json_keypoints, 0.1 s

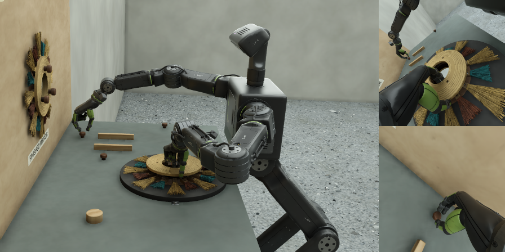R 698 -361 883, 0 0 -100, 100 9 0, 20, tips 15 29 124, 24 64 125, 6 65 125, -10 40 66, -21 40 59. L 290 121 903, 1 -6 -100, -19 98 -6, 50, tips 16 -14 124, 24 -79 125, 6 -79 125, -10 -43 56, -22 -42 51. Base. Camera 382 1677 1580, -7 -95 -31, -100 6 6
{"right": {"points": [697.6, -361.4, 1003.1, 678.2, -362.8, 883.0, 717.9, -359.1, 883.2], "thumb": [14.5, 29.4, 124.1], "index": [24.3, 63.9, 125.1], "middle": [6.1, 64.6, 125.1], "ring": [-9.8, 40.3, 65.6], "little": [-21.5, 39.5, 59.1]}, "left": {"points": [289.0, 127.5, 1022.9, 283.4, 155.0, 901.1, 296.9, 86.6, 905.1], "thumb": [15.7, -14.4, 123.9], "index": [23.5, -79.2, 125.4], "middle": [6.4, -79.4, 125.2], "ring": [-10.3, -42.8, 55.6], "little": [-22.1, -42.2, 50.5]}, "base": [0.0, 0.0, 0.000]}

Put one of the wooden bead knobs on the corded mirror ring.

{"right": {"points": [697.6, -361.4, 1003.2, 678.3, -362.8, 883.1, 717.7, -359.1, 883.3], "thumb": [14.7, 29.8, 124.1], "index": [24.3, 64.0, 125.0], "middle": [6.0, 64.1, 125.7], "ring": [-9.8, 40.5, 65.2], "little": [-20.9, 39.7, 58.3]}, "left": {"points": [288.7, 127.3, 1023.1, 285.5, 146.5, 901.6, 295.6, 92.8, 905.2], "thumb": [18.0, -44.4, 116.4], "index": [23.2, -64.0, 123.2], "middle": [5.2, -63.3, 121.1], "ring": [-10.4, -43.0, 55.3], "little": [-21.7, -42.1, 50.5]}}
